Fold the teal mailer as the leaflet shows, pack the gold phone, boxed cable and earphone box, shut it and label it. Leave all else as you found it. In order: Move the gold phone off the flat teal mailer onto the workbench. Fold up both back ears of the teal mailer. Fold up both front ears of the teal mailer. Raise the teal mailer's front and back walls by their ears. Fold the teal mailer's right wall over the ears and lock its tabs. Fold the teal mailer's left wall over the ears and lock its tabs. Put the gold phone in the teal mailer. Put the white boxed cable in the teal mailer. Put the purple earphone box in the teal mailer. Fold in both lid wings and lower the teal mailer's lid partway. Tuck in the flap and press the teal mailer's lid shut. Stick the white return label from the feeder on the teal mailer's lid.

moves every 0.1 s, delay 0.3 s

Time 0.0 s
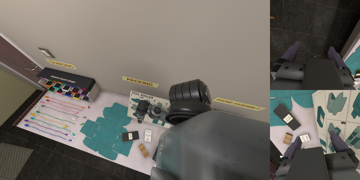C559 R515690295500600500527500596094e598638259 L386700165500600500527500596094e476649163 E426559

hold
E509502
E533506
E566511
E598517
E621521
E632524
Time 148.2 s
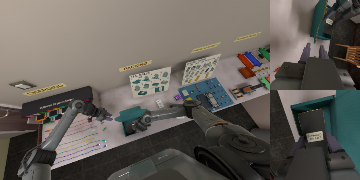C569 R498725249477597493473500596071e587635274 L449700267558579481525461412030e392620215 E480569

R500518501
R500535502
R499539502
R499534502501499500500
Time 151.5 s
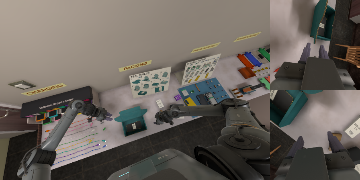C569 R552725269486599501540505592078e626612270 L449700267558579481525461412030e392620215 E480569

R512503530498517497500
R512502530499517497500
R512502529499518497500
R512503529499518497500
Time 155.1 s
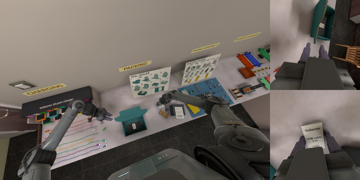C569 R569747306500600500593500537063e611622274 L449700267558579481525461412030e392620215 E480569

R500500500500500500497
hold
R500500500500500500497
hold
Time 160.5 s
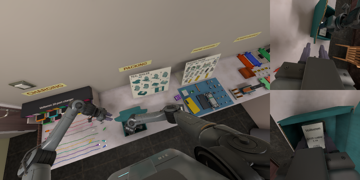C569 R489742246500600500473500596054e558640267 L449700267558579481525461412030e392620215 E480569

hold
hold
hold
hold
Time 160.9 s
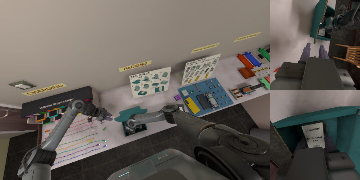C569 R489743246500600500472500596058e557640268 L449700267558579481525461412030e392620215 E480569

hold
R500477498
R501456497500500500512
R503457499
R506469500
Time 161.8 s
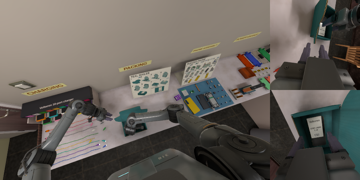C569 R492725246500600500472500596076e564640269 L449700267558579481525461412030e392620215 E480569

R551501515500498500500e548485515
R551501513e548482513
R551500513500498500500
R551500514
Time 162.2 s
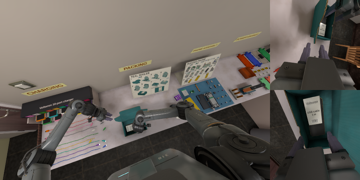C569 R511724251500600500470500595076e582636274 L449700267558579481525461412030e392620215 E480569

R550501515500498500500
R550501515
R548500520500498500500
R546499525500498500500
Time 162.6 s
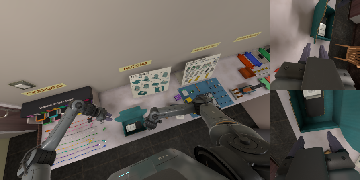C569 R534724257500600500467500595076e603625278 L449700267558579481525461412030e392620215 E480569

R541498532500498500500
R538497535500498500500e522472504
R535497539500498500500
R534497540500498500500
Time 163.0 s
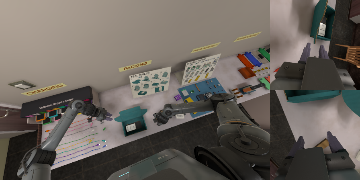C569 R554724268500600500465500594076e619612278 L449700267558579481525461412030e392620215 E480569

R534497540500498500500
R534497540500498500500
R533497541500498500500
R534497540500498500500
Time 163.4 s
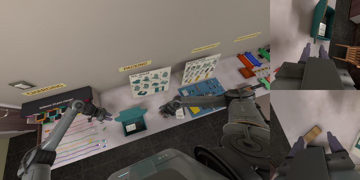C569 R570722285500600500462500592076e627601279 L449700267558579481525461412030e392620215 E480569

R536499538500498500500
R537501536
R540504533500498499500
R543507529e499496503
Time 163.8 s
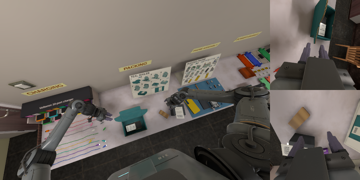C569 R585721302500600500459500591076e630596279 L449700267558579481525461412030e392620215 E480569

R544510525500498500500
R545511523
R547512521501499500500
R543511520501498500500
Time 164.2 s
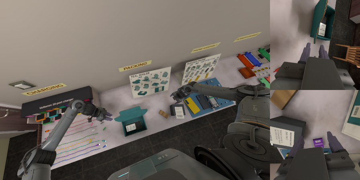C569 R604724316500600500456500590076e630594280 L449700267558579481525461412030e392620215 E480569

R526507512
R508502504
hold
hold
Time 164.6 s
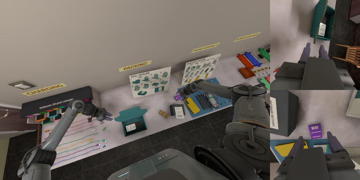C569 R621729324500600500454500589076e627598281 L449700267558579481525461412030e392620215 E480569

R502517502
R505534504
R502534501
R502524501
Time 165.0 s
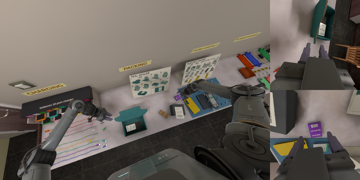C569 R622732324500600500454500589076e625600281 L449700267558579481525461412030e392620215 E480569

R502518501
R500516501
R499510500
hold
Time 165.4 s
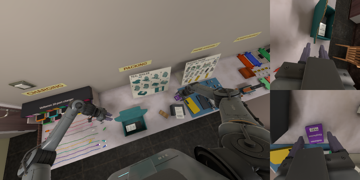C569 R623744325500600500454500589076e615612282 L449700267558579481525461412030e392620215 E480569

hold
R501499500500501500497
hold
hold
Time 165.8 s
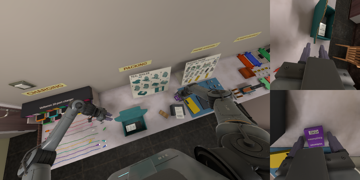C569 R623746325500600500454500589076e612614282 L449700267558579481525461412030e392620215 E480569

hold
R500500500500500500497
R500500500500500500497
hold
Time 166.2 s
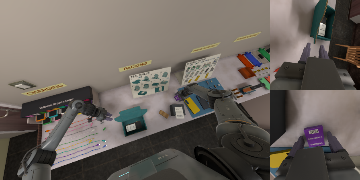C569 R623746325500600500455500589073e612614282 L449700267558579481525461412030e392620215 E480569

R500500500500500500497
hold
R500500500500499500497
hold
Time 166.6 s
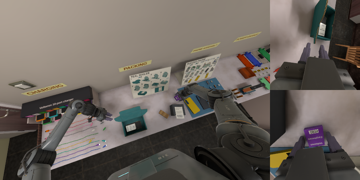C569 R623746325500600500455500589067e612614282 L449700267558579481525461412030e392620215 E480569

R499500500500500500497
hold
R500500500500500500497
hold
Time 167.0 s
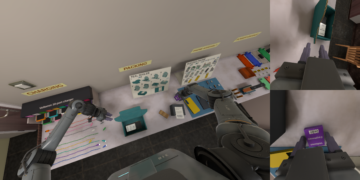C569 R623746325500600500454500589061e612614282 L449700267558579481525461412030e392620215 E480569

R500500500500500500497
hold
R500500500500500500497
hold
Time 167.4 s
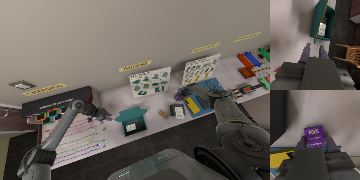C569 R623746325500600500454500589055e612614282 L449700267558579481525461412030e392620215 E480569

R500500500500500500497
hold
R500500500500500500497
hold
R500500500500500500497
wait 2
R499479499
R496458498
R489457495500501500500
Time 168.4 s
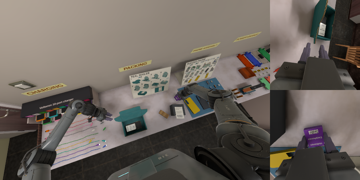C569 R623746325500600500454499589051e612614282 L449700267558579481525461412030e392620215 E480569

R473469488500502500500e523470496
R460478481499502500500
R456482479500502500500
R455486476500502500500
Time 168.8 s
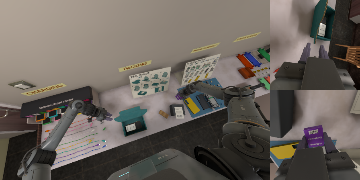C569 R620734321500600501455500589051e629601279 L451702264558579482526461412030e395622211 E480569

R454488474500503501500
R456490472
R459494467499502500500
R461499463499503500500
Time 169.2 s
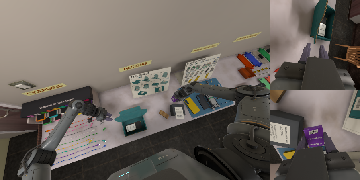C569 R599724313500600501458499591051e630595279 L449700267558579481525460412030e392620215 E480569

R464501460e494510501
R466503458500502500500e493511501
R466503459500503500500e491515500
R467504458e490518499
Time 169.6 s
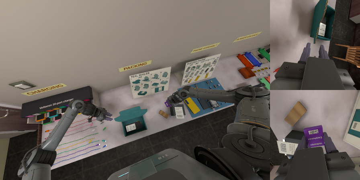C569 R581722298500600500462500592051e629598278 L449700267558579481525460412030e392620215 E480569

R467504458500502501500e488520499
R466503458500502501500
R465503459499502500500
R461503464500502500500
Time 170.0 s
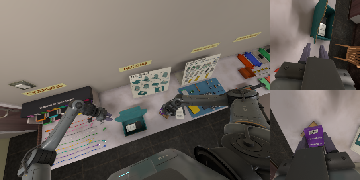C569 R566723279500600500465500594051e624605278 L449700267558579481525460412030e392620215 E480569

R457503470500502500500
R452502476500502500500
R449502483500502500500
R448502487e453529498
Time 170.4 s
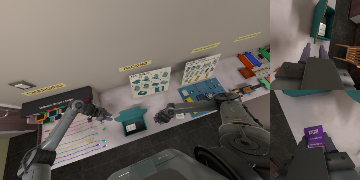C569 R549724262500600500468500595051e614617277 L449700267558579481525460412030e392620215 E480569

R448502487500501500500e451526497
R448502488500502500500e450524493
R452502488e454520490
R470500493e471511493
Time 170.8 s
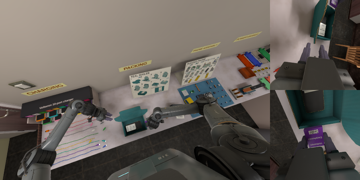C569 R526725255500600500471500596051e594631276 L449700267558579481525461412030e392620215 E480569

hold
R502500501
hold
R500503500
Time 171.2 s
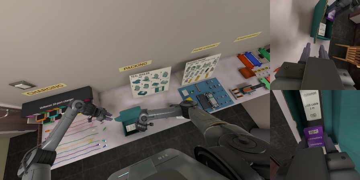C569 R510726251500600500472500596051e581636274 L449700267558579481525461412030e392620215 E480569

R501517501500501500500
R501532503
R501534503
R501528503
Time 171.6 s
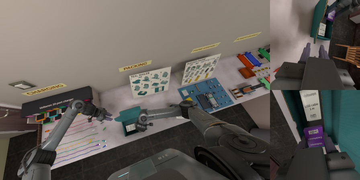C569 R510727251500600500472500596051e581636274 L449700267558579481525461412030e392620215 E480569

R500519502
R500512501500500500510
R500505500
hold
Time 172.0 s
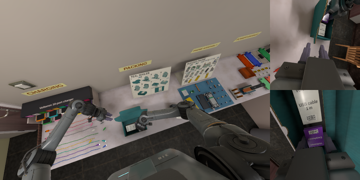C569 R511741252500600500473500596051e578637273 L449700267558579481525461412030e392620215 E480569

hold
hold
hold
R500479498
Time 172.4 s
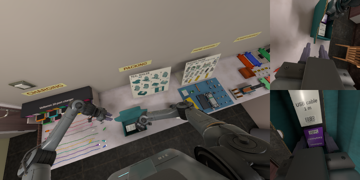C569 R511743252500600500473500596061e578637272 L449700267558579481525461412030e392620215 E480569

R501459498500500500497e513495505
R503456500e513494505
R505462502498500501500e513495504
R513469508495501502500
R521475516492502503497
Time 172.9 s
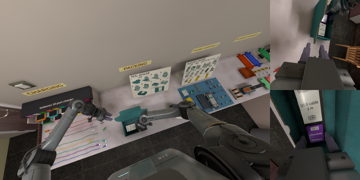C569 R511732252500600500473500596061e582636274 L449700267558579481525461412030e392620215 E480569

R527476522489501504500
R529475524488501505497
R530475525487502505500
R530475525487502505497
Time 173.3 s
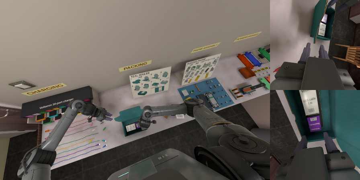C569 R518718256495599491474507596055e595629278 L449700267558579481525461412030e392620215 E480569

R527475526488501505500
R522477527489501505497
R508482530491502504500
R496488534493501503497
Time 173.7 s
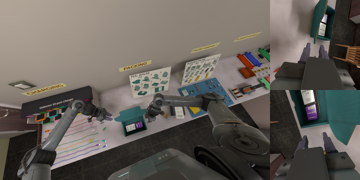C569 R531707268487595473475523594049e611616281 L449700267558579481525461412030e392620215 E480569

R485491537494500502500e479491524
R481493538495500502497e473489528
R487495525e482493517
R496499507499501500497e494498505
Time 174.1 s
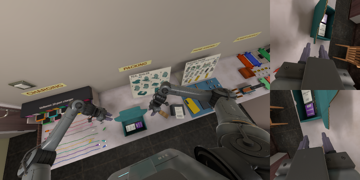C569 R533700281481590461475534591043e609611288 L449700267558579481525461412030e392620215 E480569

hold
R500500500500500500497
R500500500
R499505498500500500496 L503504499501500500500
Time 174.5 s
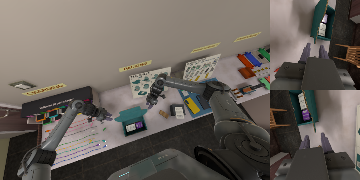C569 R529698290480588458475537589037e605609292 L449700267558579481525460412030e392620215 E480569

R496516493501500500500 L512513497502500501500e499499500
R494524489501499500500 L518521495502500501500e500498503
R494525488 L517522495e503502504
R495520490 L513518496e506505502
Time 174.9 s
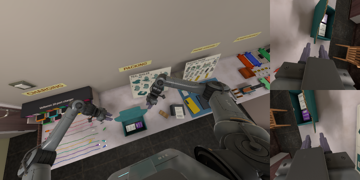C569 R528700290480588458475537590030e603611292 L450701267558580482525462411030e392620215 E480569

R498511495 L507510498
hold
hold
R500499500500500500470 L500500500500500500470
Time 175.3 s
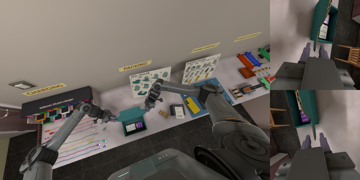C569 R526710285480589458474537589030e600615290 L457710265557580483525463411030e394621216 E480569

hold
hold
hold
hold
hold
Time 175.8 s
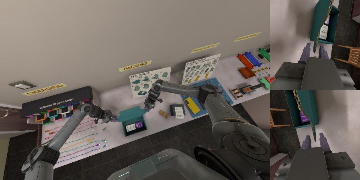C569 R526710285480589458474536589030e600615290 L457710265557580483526463411030e394622216 E480569

hold
hold
hold
L500500500500500500500
